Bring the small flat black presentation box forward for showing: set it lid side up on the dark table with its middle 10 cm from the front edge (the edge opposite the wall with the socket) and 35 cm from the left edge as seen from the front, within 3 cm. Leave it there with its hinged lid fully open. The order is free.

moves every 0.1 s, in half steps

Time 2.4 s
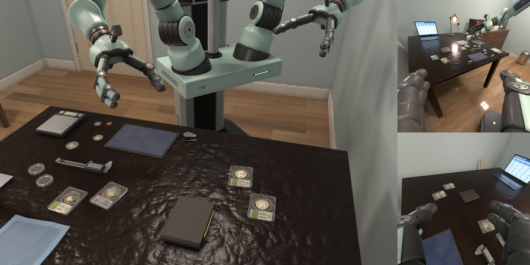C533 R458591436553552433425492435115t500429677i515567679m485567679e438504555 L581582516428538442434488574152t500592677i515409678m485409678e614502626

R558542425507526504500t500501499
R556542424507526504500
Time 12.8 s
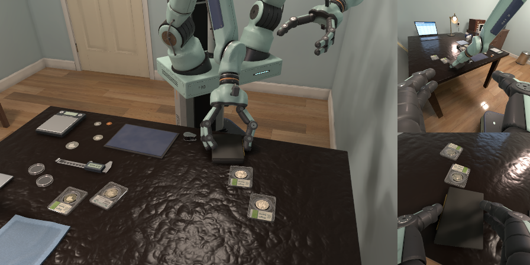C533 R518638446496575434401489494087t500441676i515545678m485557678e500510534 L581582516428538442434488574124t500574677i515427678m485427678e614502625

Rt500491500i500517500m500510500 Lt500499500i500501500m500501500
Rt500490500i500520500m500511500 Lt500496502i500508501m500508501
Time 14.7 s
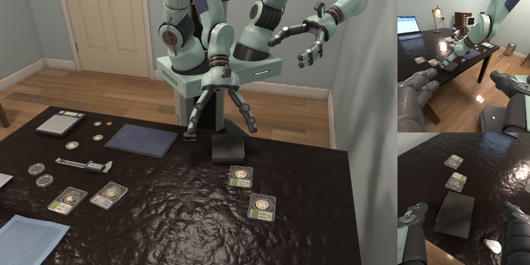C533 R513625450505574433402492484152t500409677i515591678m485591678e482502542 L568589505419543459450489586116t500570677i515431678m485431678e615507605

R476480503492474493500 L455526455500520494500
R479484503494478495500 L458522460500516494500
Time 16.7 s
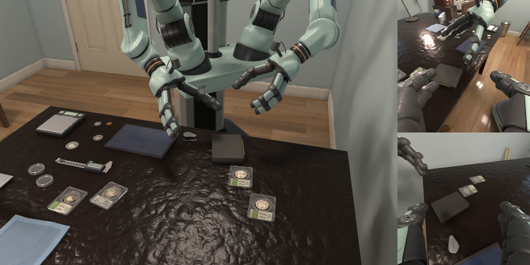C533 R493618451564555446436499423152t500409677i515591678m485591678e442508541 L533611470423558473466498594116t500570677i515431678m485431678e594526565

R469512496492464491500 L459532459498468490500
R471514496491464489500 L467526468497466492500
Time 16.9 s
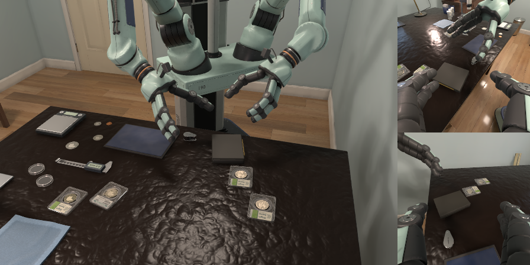C533 R489619451572551454447499415152t500409677i515591678m485591678e438512536 L528615465428560465456499590116t500570677i515431678m485431678e590526564

R477516496491464489500 L474522472497466492500
R481520494491464489500 L477522475498466493500
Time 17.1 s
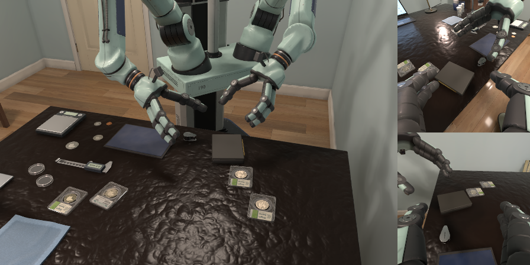C533 R487620450580547462458498409152t500409677i515591678m485591678e436517530 L525618462435562456445502583116t500570677i515431678m485431678e586525564

R484520494491464489500 L479518479500466494500
R490524494491464489500 L482518481500466494500
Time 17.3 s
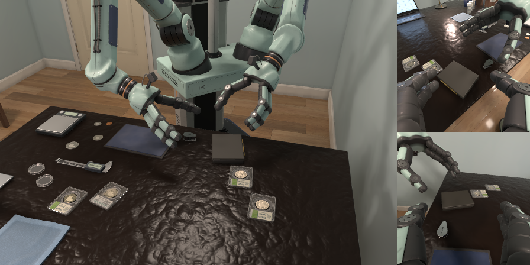C533 R485623450586543472471496404152t500409677i515591678m485591678e433523524 L523620459442563448435503576116t500570677i515431678m485431678e583524564

R497524495492466491500 L486516482500468494500
R502520494494472492500 L488512487500474494500
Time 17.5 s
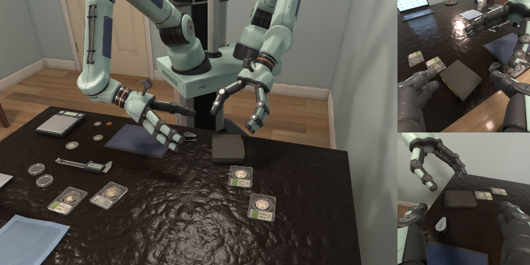C533 R485625450590539483484494402152t500409677i515591678m485591678e431529518 L522622457450564442427504568116t500570676i515431678m485431678e581524564

R504514495494482495500 L492508491498482496500e504506495
R504510498495488496500 L494512498501486496500e523516489
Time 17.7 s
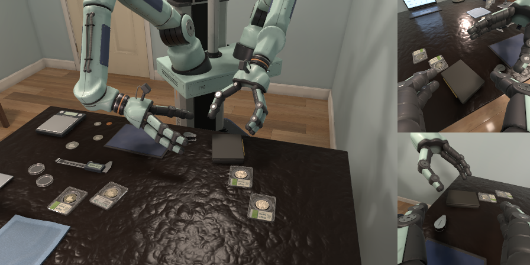C533 R485627449592537489491492401152t500409677i515591678m485591678e431534515 L521623456455564438422506562116t500570677i515431678m485431678e582525564

R506510500497488497500 L494516500504488495500e550530483
R507512498497488497500 L495506493501486498500e564540479
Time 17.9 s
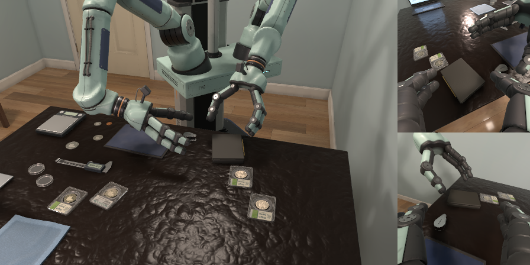C533 R486628449593536493496491401152t500409677i515591678m485591678e430536513 L520625456459566437419506559116t500570676i515431678m485431678e586528562

R515518498 L495500485498478499500e543538479
R520524499498498499500 L492504485498472499500
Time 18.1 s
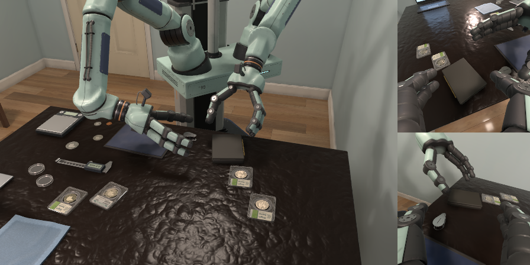C533 R487630449594535495499490401152t500409677i515591678m485591678e430539511 L520625454464566434415507553116t500570677i515431678m485431678e591532559

R514520499 L489510485500468497500
L489514485500468494500
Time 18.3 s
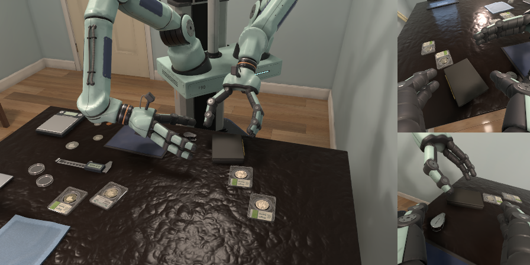C533 R489632449594534496499490401152t500409677i515591678m485591678e431540510 L519626453473566430410507542116t500570676i515431678m485431678e589534558

L491512486500468494500
L491512489501468496500
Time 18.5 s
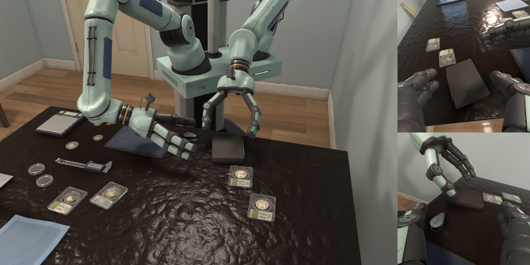C533 R489632449594535495499490401152t500409677i515591678m485591678e431540510 L518627451482567428406509531116t500570676i515431678m485431678e583534556

L494512489501468496500
L494514489501470496500
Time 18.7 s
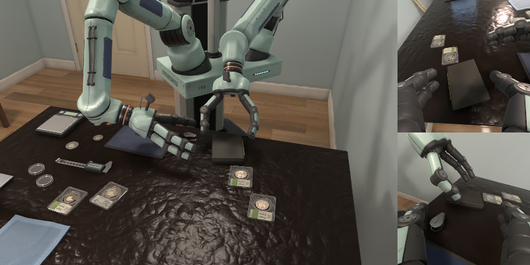C533 R489632449594535495499490401152t500409677i515591678m485591678e431540510 L518629450492568427403510520116t500570676i515431678m485431678e576535555

L493516486501482496500
L496520483
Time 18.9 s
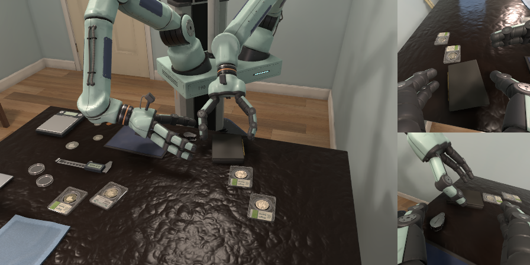C533 R489632449594535495499490401152t500409677i515591678m485591678e431540510 L517631448498568427401511513116t500570676i515431678m485431678e571537554

L501514487500498500500
hold
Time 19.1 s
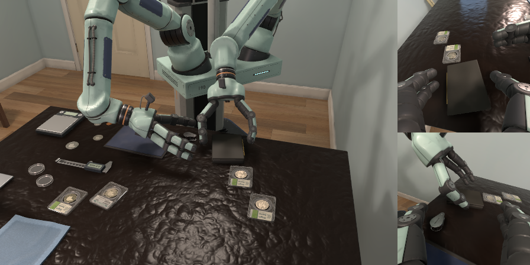C533 R489632449594535495499490401152t500409677i515591678m485591678e431540510 L517632447499568427401511512116t500570676i515431678m485431678e570539553

hold
hold
hold
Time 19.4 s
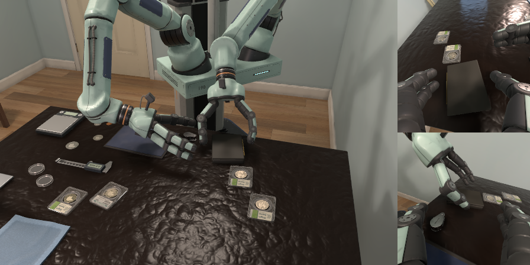C533 R489632449594535495499490401152t500409677i515591678m485591678e431540510 L517632447499568427401511512116t500570676i515431678m485431678e570539553

L504514501t500496500i500503500m500503500
L506526502i500502500m500502500
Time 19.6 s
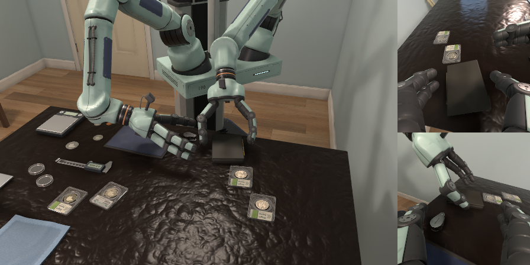C533 R489632449594535495499490401152t500409677i515591678m485591678e431540510 L517633447499568427401511512115t500569676i515432678m485432678e570539552

L506530502501498498500t500487501i500509501m500509501
L502522501t500499500i500502500m500502500
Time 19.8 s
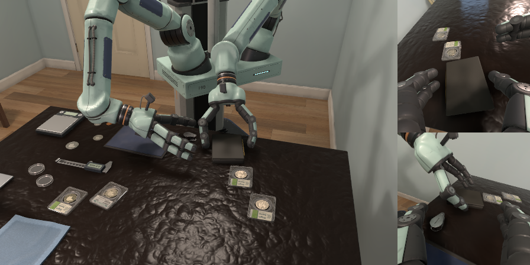C533 R489632449594535495499490401152t500409677i515591678m485591678e431540510 L518637447500568427401512511108t500564677i515434678m485434678e570540551

L499510502500500500500t500496500i500505500m500505500
L500504500t500488500i500512500m500512500
